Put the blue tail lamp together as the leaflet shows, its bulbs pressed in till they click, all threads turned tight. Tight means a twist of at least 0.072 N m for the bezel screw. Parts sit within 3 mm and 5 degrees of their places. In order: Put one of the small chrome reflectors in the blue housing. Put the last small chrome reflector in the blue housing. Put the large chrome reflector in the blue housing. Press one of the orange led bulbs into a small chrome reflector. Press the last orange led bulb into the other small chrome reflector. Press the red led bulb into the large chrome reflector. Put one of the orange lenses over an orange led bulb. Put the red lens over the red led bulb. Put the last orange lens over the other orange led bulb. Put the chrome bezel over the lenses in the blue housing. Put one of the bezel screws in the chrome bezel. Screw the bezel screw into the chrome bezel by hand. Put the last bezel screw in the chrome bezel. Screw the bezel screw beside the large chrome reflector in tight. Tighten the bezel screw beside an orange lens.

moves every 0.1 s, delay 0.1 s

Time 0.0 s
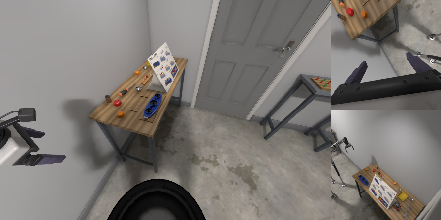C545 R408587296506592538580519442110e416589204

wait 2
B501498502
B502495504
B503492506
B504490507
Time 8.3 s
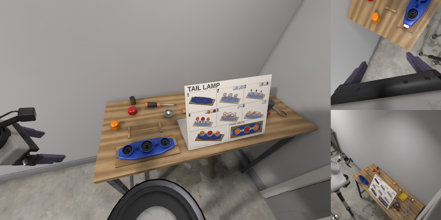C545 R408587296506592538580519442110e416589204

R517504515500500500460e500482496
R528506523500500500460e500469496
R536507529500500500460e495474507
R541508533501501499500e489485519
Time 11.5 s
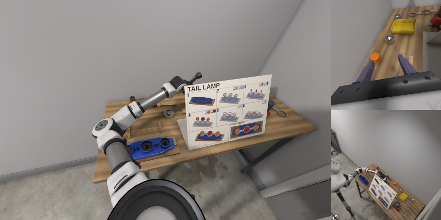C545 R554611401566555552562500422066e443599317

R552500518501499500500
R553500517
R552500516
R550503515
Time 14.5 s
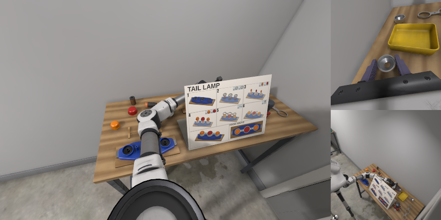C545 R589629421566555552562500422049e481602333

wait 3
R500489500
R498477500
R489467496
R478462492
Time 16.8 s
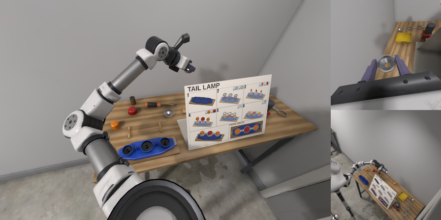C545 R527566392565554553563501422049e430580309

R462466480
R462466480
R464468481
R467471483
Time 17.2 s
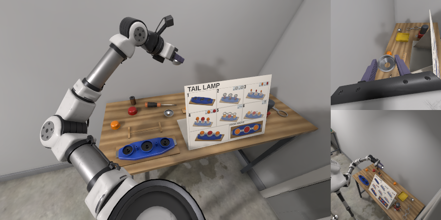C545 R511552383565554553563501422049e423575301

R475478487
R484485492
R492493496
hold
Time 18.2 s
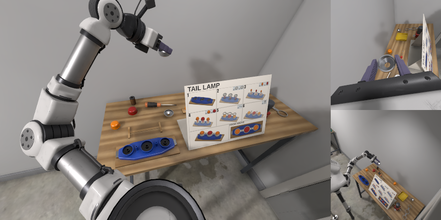C545 R499542377565554553562500422049e419571295

B495484501
B494481501
B493478501
B492475500
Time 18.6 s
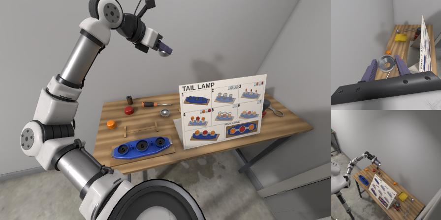C545 R499542377565554553562500422049e419571295

B491471501
B490468501
B489466501
B488464501
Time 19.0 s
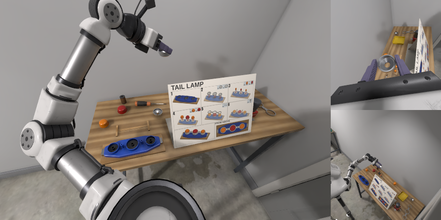C545 R499542377565554553562500422049e419571295

B488461501
B487459501
B487458502
B486457502
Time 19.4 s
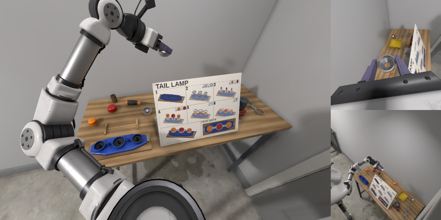C545 R499542377565554553562500422049e419571295

B486455501
B486454501
B486454502
B485455502
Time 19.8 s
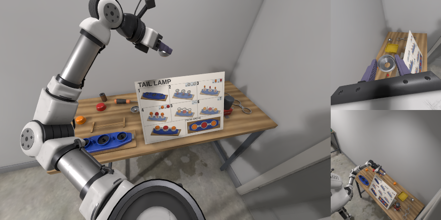C545 R499542377565554553562500422049e419571295

B485455501
B486456501
B487457501
B487458501
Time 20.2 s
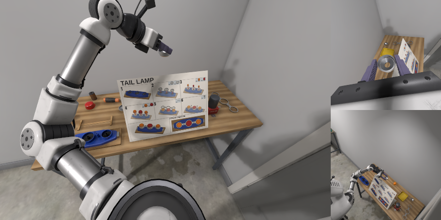C545 R499542377565554553562500422049e421571295

B487459501
B488461502
B489464502
B489467501
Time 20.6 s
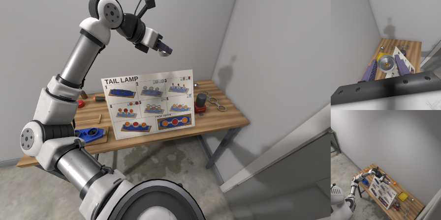C545 R499542377565555553562500422049e419571295

B490470501
B491472501
B492475501
B493479500
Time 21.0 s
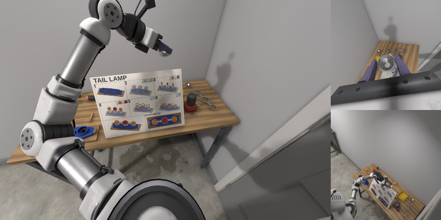C545 R499542377565554553562500422049e419571295

B495483500
B496486500
B497489501
B498493501
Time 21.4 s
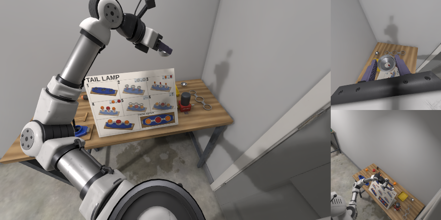C545 R499542377565554553562500422049e420571295

hold
hold
hold
hold
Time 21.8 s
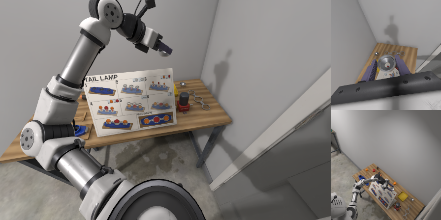C545 R499542377565555553562500422049e419571295

hold
R499489500
R495478499500498500500
R481475495500492500500
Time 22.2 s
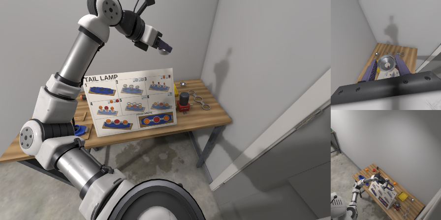C545 R499539377565554553563500422049e419570295

R465479492500485500500
R455488490500482500500
R453496489500481500500
R452500489500480500500
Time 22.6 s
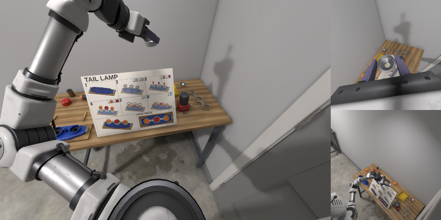C545 R487532374555555563576500434049e415564287

R452500489500480500500
R452500488500480500500
R452500488500480500500
R452500488500480500500e493499468
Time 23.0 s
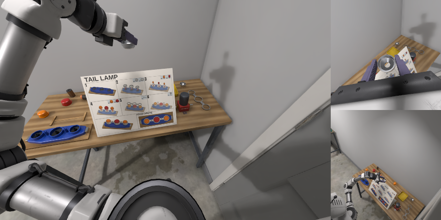C545 R464532369531554578593500463049e409563271

R452500487500481501500e495498471
R451500487500480501500e496498471
R451499486500480500500e498495472
R452500486500480500500
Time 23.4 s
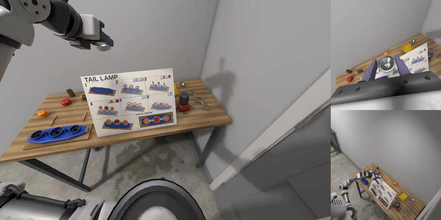C545 R443532363507554584600500491049e407562258

R451500486500480500500
R451500486500480500500
R451500486500480500500
R452500485500480501500
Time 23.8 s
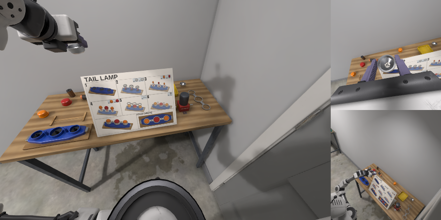C545 R422532357483554582598500520049e407559247

R452500484500480501500
R452500484500480500500
R452499484500481500500
R452500484500480500500
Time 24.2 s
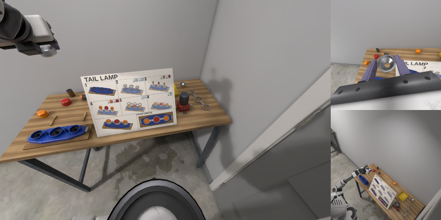C545 R402532351460554574588500547049e408556239

R452500484500480500500
R453500483500480501500
R453500483500480501500
R453507483500480500500
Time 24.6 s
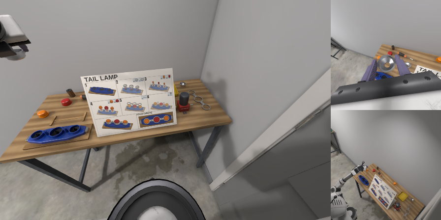C545 R384532345443554562573500568049e409552236

R456516483500482500500
R466533487500487501500
R478547492500492501500
R488554496500497500500
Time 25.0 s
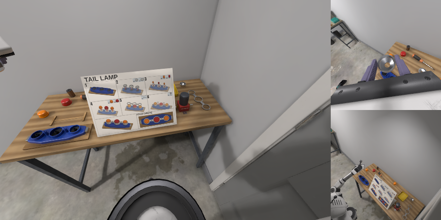C545 R364542338429554544553500585049e409553234

R494556497
R496557498
R496557499
R496557499
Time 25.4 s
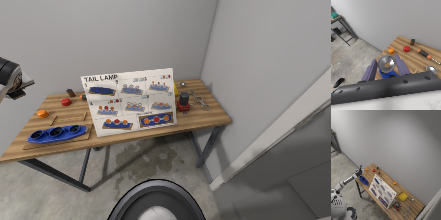C545 R361566337428554543551500586049e407567229

R496557498
R495557498
R496557499
R496554499
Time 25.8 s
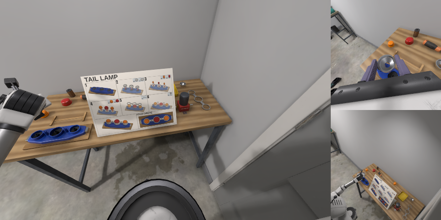C545 R359590336428554543551500586049e408581225

R496550498
R497538499
R498526499
R499513499
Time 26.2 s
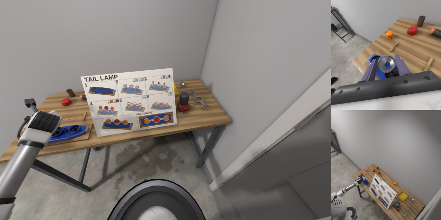C545 R357609336428554543551500586049e410594223

hold
hold
hold
hold
R489500497
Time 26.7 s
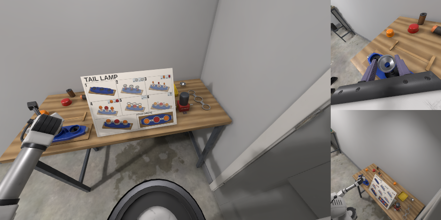C545 R357611336428555543551500586049e410596223

R478502495
R468503492499501500500
R465505491e500495497
R472509493
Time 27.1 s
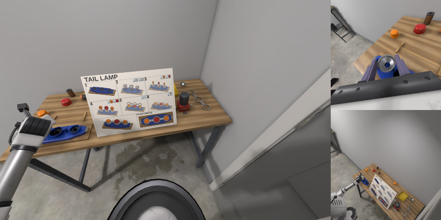C545 R347612333428555543551501586049e410596222

R484515496
R494516499
R499513500
R500511500
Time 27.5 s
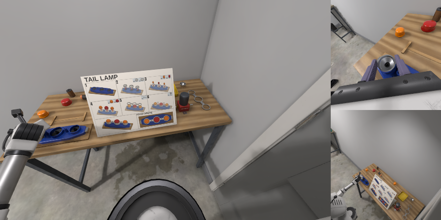C545 R341617332428555543552501586049e411597222

R500509500
R500505500
hold
hold
R500502500500500500510
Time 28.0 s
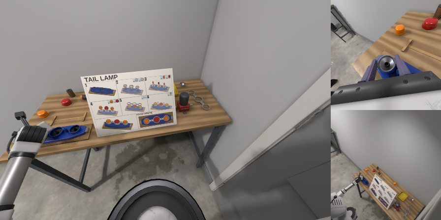C545 R341621332428555543551500586049e411599222

R500502500500500500508
hold
hold
R500493500
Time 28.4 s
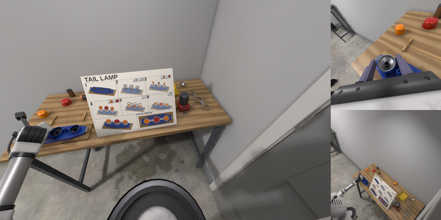C545 R341621332428555543551500586057e411599221

R500483500
R509474501
R526470503e497482498
R541472505500501500500
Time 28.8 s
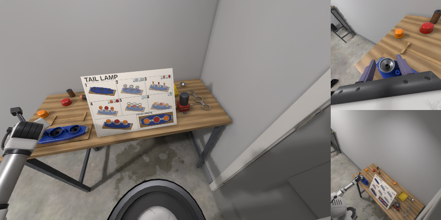C545 R342615332428555543551500586057e410596221

R548475506500502500500
R551479507500503500509
R552480507500503500500
R552481507500503500500e497488505
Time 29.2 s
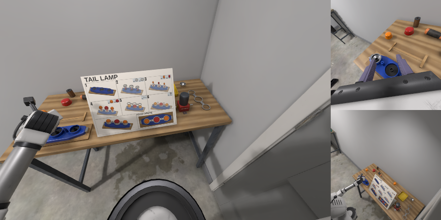C545 R364603335429554545554501584057e410592220

R553481507500503500500e496486508
R554482508500503500500e495487512
R554483508500503499500e495487518
R553484508500503499500
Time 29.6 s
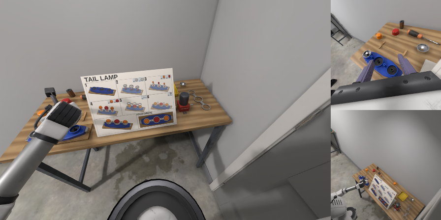C545 R387595338431554548558501581066e408587223

R554484509500503500500
R554487510500503500500
R554487511500503500500e494480536
R554488511500502500500e496460534
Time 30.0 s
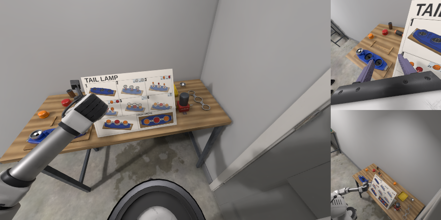C545 R410590341434554552561500579066e406582233

R554489512500503500500e503440534
R554490513e507437536
R554492513499503499500e510453543
R554493514499503499500e511469549
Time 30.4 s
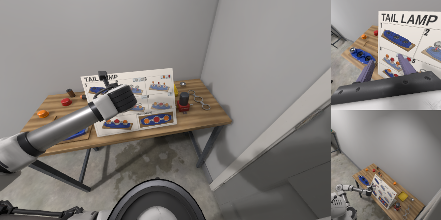C545 R433584346435554554564501577066e407560249

R554494515500503500500e517465549
R554494515500503500500e523467551
R553495515500503500500e524477552
R553497517500503500500e526485554
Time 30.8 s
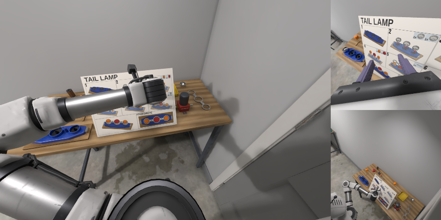C545 R456581352438554557568501574066e414545270

R554498518500503500500
R554498518500503500500
R553499518500503500500
R553499519501503500500
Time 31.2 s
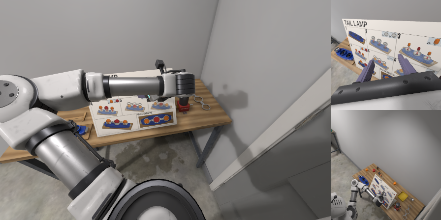C545 R479581360440554559571501571066e428540293

R553500520500504500500
R552501522500504500500
R551502525500503499500
R549502528501503499500
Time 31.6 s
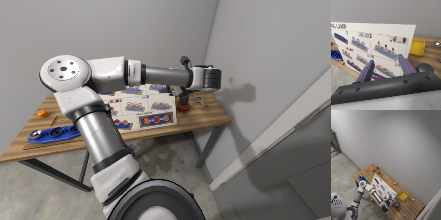C545 R502581368443554562574501567066e446538311

R547503531501503500500
R545505534500504500500
R542506538500504500500
R536507542501504500500
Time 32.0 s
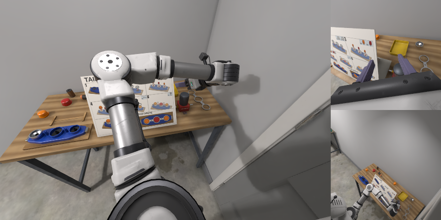C545 R522582382446554564576501564066e464540323

R530509547501504500500
R521511551500504500500
R513512553500504500500
R506513554
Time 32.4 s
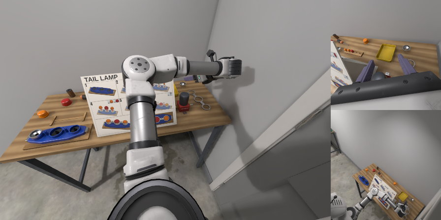C545 R534587402448554566579501561066e479545329

R501515555501504500500
R497518555501504500500
R495521554500504500500
R496526551500504500500
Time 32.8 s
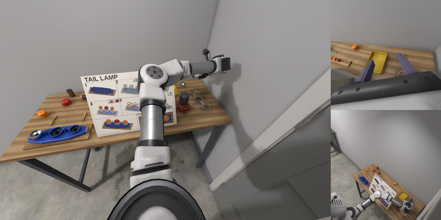C545 R535593425451554568581501558066e488553333

R496531547501504500500
R496537539501504500500
R496542530501504500500
R498539520
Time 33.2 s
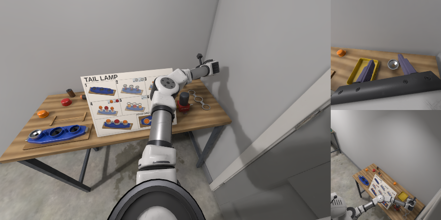C545 R534607443454554570584501554066e498565336

R498531510500502500500
R499519504500502500500
R498508501
hold
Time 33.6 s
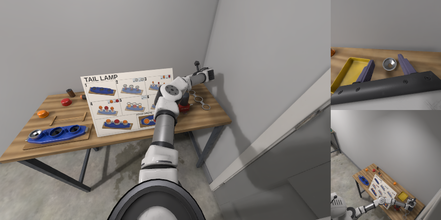C545 R534618447456554572585501552066e501573337

hold
R499500500
R499504502
R498511506
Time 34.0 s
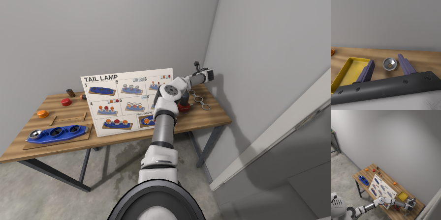C545 R533618447456554572585500552066e501573337

R498518508500500499500
R498521509
R499520507
R499515504
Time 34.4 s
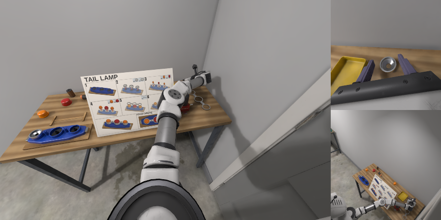C545 R532626450456554572585500552066e504578337

R499510501
hold
hold
hold
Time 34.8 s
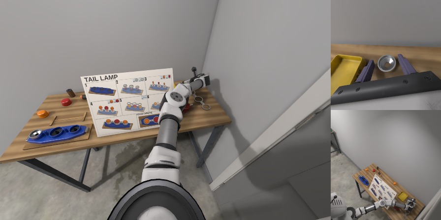C545 R532630451456554572585500552066e506581337

R500500500500500500477
hold
hold
hold
hold
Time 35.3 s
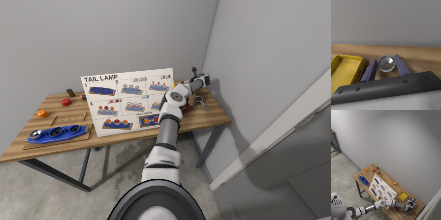C545 R532630451456554572585500552049e506581337

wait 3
R500488500
R500475500
R499459499500499500500
R498451498500498500500
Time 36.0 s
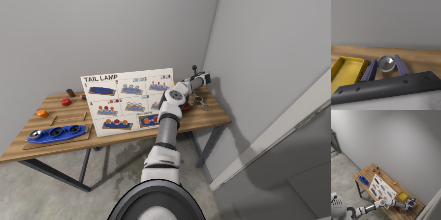C545 R532625451457554572585499552049e505578337

R494447492500498500500
R489447485500498500500
R484450478500498500500
R482453473500498500500
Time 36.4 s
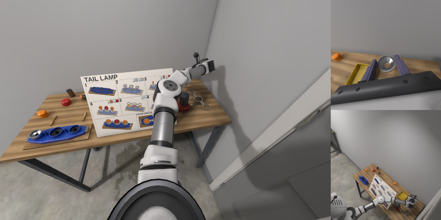C545 R530603447455554571584499554049e499566336

R480456470500497500500
R478458468
R477461466499497500500
R476462464e464479485
